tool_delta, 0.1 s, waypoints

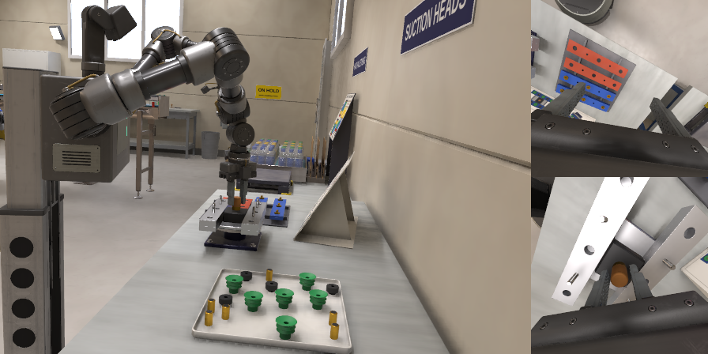R -67 326 1374, 1 100 0, 75 -1 66, 34. L -159 125 1828, 0 100 0, -16 0 99, 110. Base. Camera 450, 1 18 98, 100 -7 0

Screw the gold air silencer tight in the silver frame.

R500500500500500471466 L500500500 B500500500
